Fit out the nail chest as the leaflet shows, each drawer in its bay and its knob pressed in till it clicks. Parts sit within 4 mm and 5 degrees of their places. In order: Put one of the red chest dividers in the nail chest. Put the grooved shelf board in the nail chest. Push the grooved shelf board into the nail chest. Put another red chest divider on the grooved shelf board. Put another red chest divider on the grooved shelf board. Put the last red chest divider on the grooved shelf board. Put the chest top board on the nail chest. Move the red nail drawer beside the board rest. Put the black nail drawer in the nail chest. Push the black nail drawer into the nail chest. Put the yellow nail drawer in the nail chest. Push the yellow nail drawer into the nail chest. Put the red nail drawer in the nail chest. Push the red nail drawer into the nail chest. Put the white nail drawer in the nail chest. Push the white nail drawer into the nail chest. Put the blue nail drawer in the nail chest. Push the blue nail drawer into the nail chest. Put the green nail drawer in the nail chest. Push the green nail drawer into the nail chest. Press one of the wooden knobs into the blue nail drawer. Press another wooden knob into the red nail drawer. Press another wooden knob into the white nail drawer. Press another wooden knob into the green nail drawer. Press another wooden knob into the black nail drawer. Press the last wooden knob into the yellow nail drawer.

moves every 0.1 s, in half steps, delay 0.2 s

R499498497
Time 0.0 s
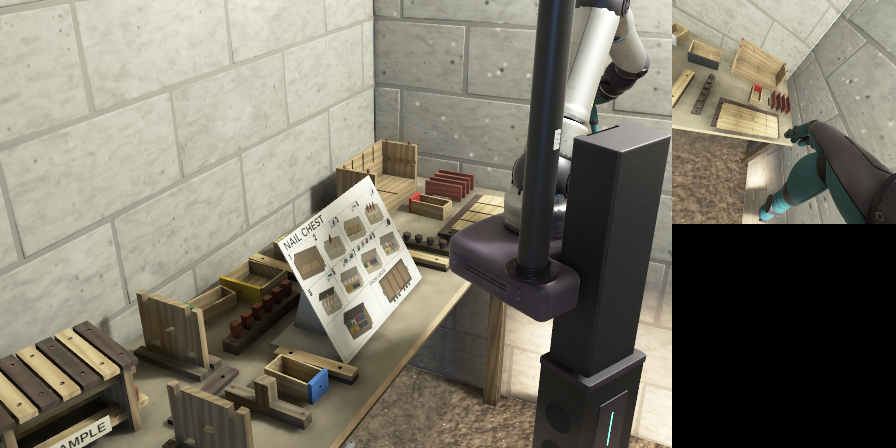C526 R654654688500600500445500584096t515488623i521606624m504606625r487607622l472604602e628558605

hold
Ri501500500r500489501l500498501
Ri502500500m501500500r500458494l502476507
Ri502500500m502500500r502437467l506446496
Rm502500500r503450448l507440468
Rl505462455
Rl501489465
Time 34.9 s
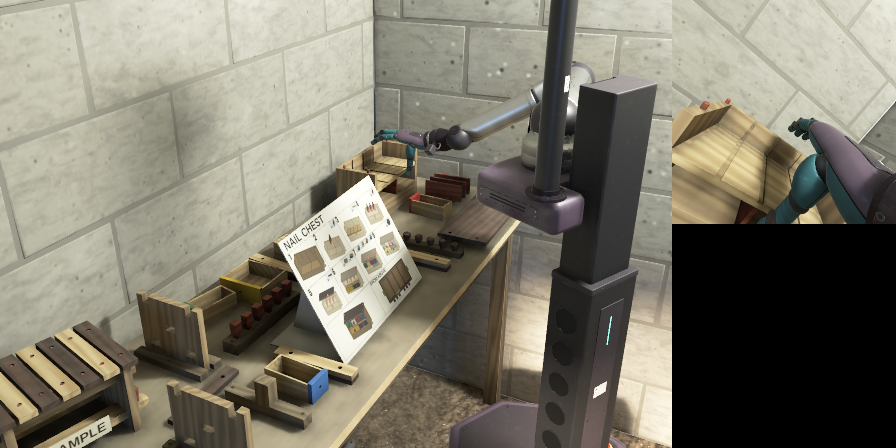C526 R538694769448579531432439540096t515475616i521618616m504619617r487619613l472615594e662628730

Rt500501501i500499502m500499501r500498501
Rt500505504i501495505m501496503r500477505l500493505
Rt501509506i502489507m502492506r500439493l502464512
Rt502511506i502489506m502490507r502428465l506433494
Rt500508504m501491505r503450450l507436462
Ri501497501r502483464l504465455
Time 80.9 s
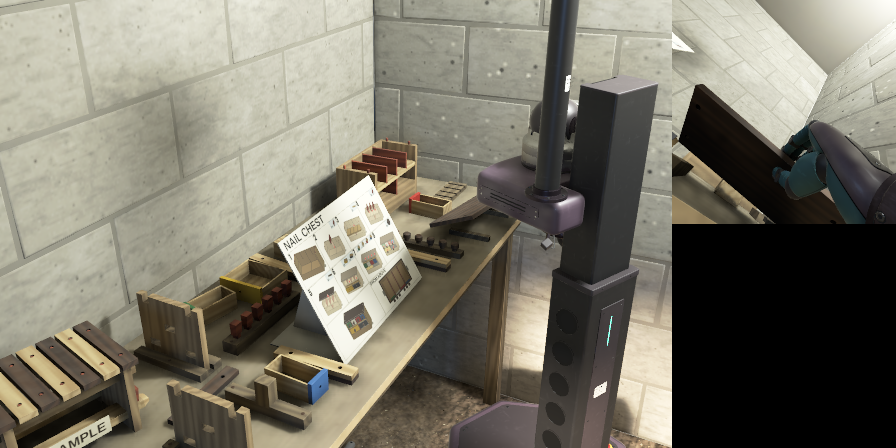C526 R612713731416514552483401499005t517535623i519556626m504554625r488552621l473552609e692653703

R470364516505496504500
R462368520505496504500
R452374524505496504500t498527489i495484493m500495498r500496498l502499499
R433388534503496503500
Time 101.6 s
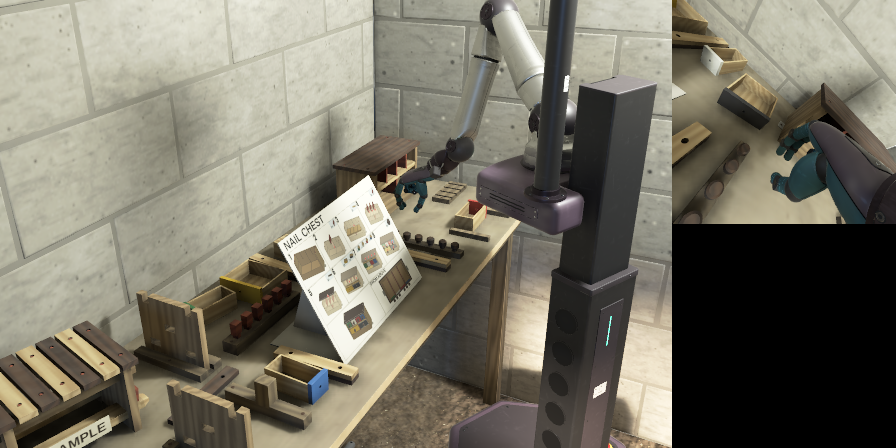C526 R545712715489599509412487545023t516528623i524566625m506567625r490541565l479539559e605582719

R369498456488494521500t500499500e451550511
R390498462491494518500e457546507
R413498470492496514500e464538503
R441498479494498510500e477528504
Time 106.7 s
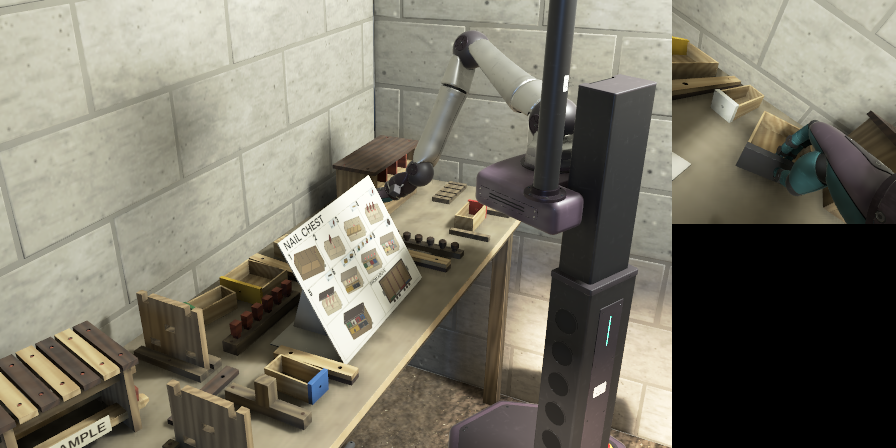C526 R513720706472596497412476540005t514535624i524554626m506556625r490541557l479541552e590602725

R650464445523504545500
R662476447524504548500
R662480475522506547500
R656486518518506541500
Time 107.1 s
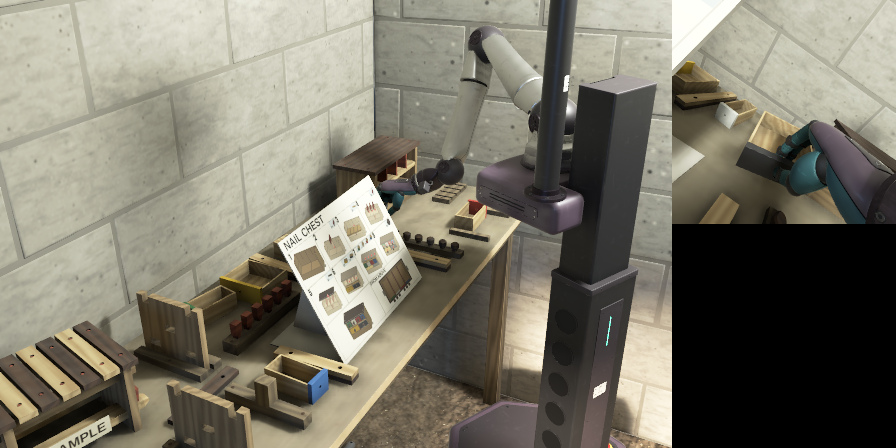C526 R529710700457590508418457538005t515535624i524555626m506556625r490542556l478542551e601603730

R648494560513506533500
R643500585510504525500
R640502599504504517500
R636500604501504509500
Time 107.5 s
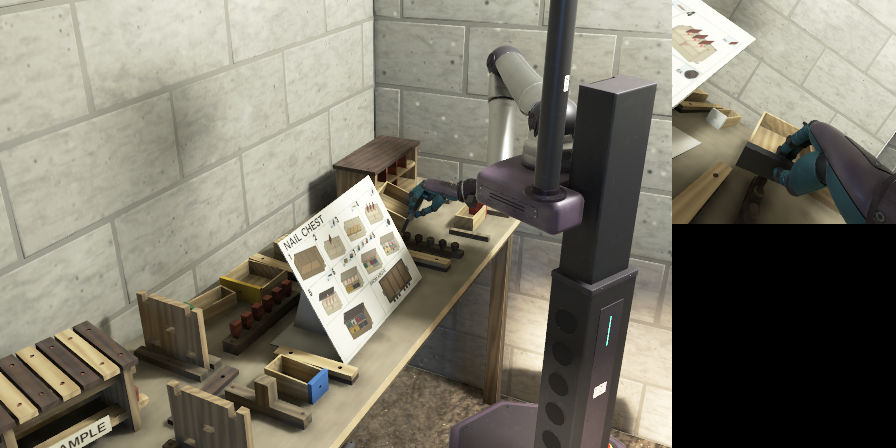C526 R550707699439577518430437535005t515535624i524555626m506556625r490542556l478542551e617617736

R621502613496504499500
R596504629491506490500
R564508645488506482500t503520493i497488494r500501500
R531508658485506477500
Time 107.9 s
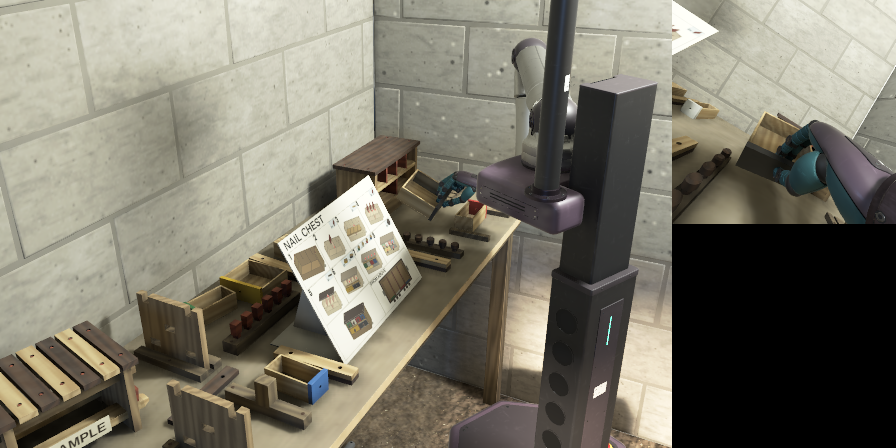C526 R574707718433571522437430535005t515535624i524555626m506556625r490542556l478542551e632611735

R511508661483506472500
R498508654484506470500
R495506633485506473500
R496504606487506478500
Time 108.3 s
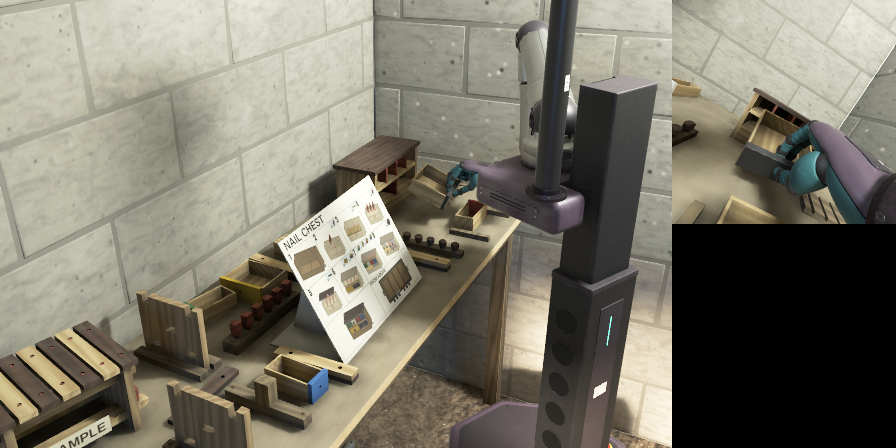C526 R582710742442580517431441542005t515535624i525554625m506556625r490543556l478542551e631598731

R497500574491504484500
R499500540
R500498517500502496500
hold
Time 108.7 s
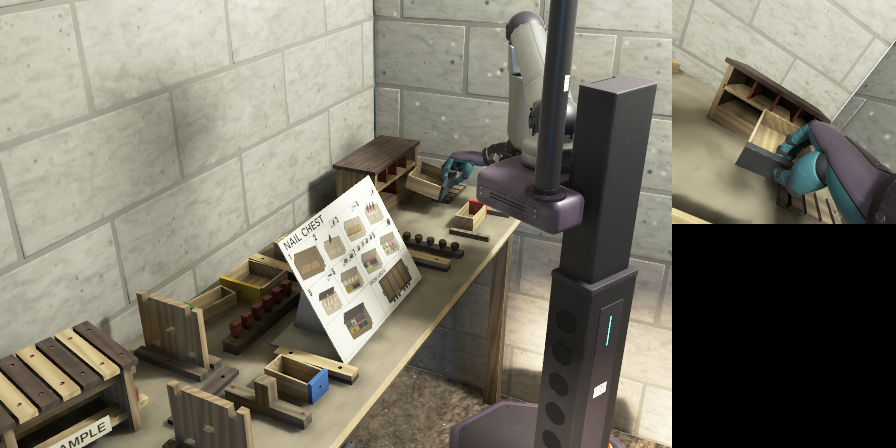C526 R582711761454588511425454548005t515535624i525554625m506556625r490543556l478542551e624593729

hold
hold
hold
hold
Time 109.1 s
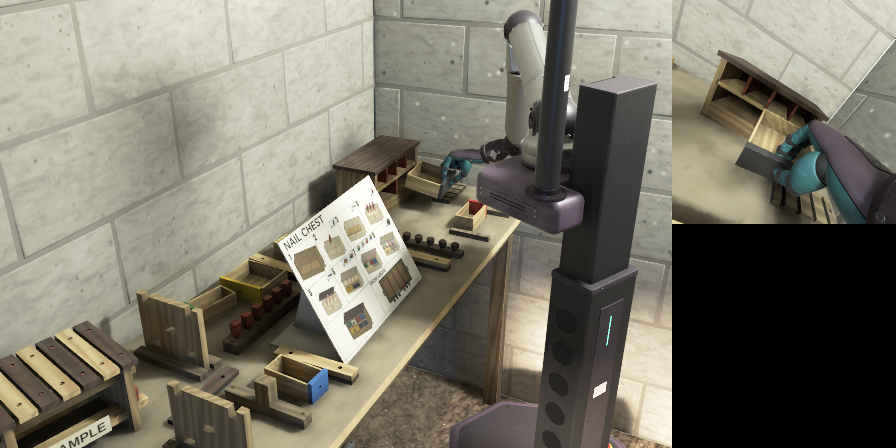C526 R582711763456589511424456549005t515535624i525554625m506556625r490543556l478542551e623593729

R500498496
R500500496
hold
R500500496
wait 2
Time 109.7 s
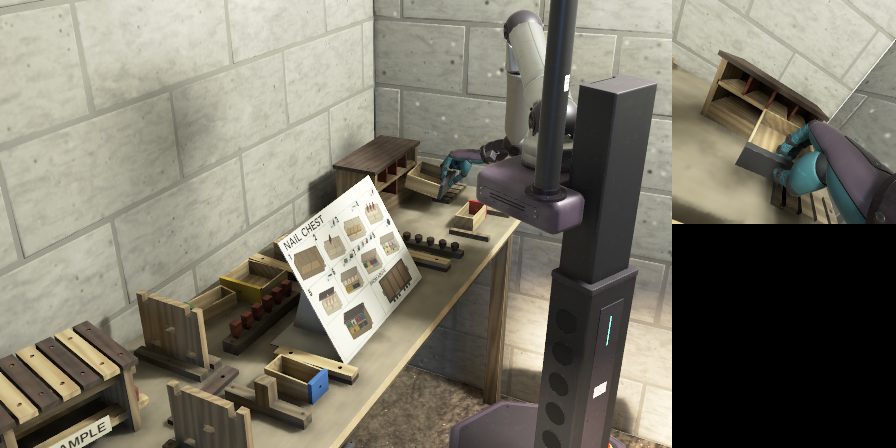C526 R582711763456589511425456549005t515535624i525554625m506556625r490543556l478542551e623593729

Rt505520493i496488496
hold
R499502497498506499500
R495508496499510497500
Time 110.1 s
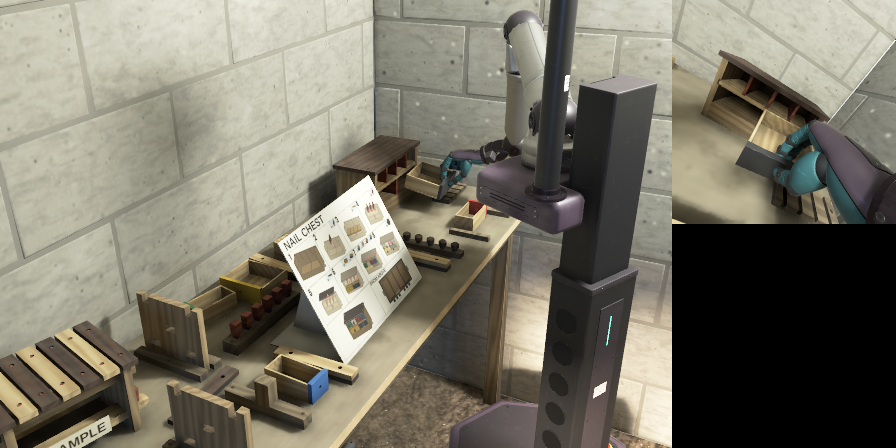C526 R582712763456589511425456549005t515535624i524555626m506556625r490543556l478542551e623593729

R493512495497516497500
R491516495496520494500
R492516493496520494500
R492514493495516496500
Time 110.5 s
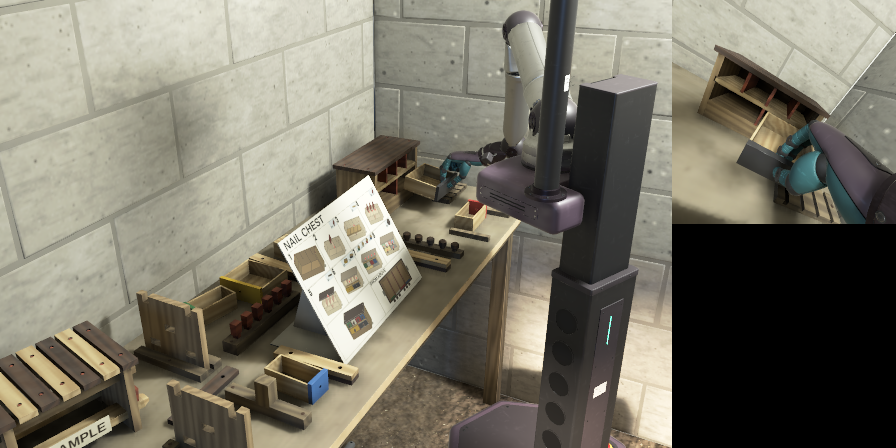C526 R581713762457590512427458554005t516535624i524555626m506556625r490543556l478542551e623593729

R489508500499510497500
R484504507t503520492i497486494
R482500508
R484500509500502500500
